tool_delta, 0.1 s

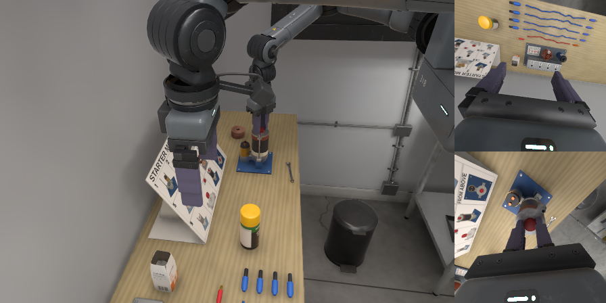R 100 634 977, 0 100 0, 80 0 60, 25. L -49 318 368, 0 100 0, -17 0 -99, 94. Base. Camera 797, -2 60 80, 100 3 0

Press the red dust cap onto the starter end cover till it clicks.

R500500508500500500475 L500500500 B500500500
